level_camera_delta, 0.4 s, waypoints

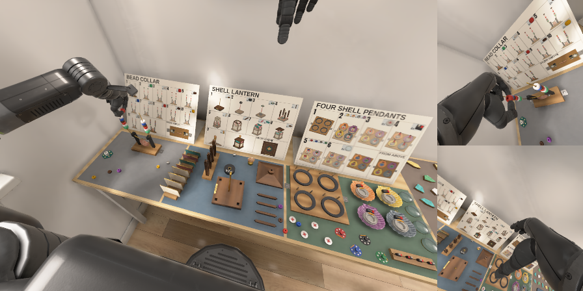R 116 78 348, 0 100 0, 25 0 97, 96, tips 15 -12 123, 21 106 124, 4 106 125, -13 107 122, -28 104 102. L -378 396 506, -24 97 -2, 2 -1 -100, 4, tips 18 -33 106, 18 -60 108, 6 -44 68, -10 -41 60, -21 -40 55. Base. Head 15 49. Camera 657, 0 76 65, 100 0 0

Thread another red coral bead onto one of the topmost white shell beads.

R500500500t500500500 L447505540501484500496t500496499i500504498m500499498r500499499l500499498 B500500500 E500500
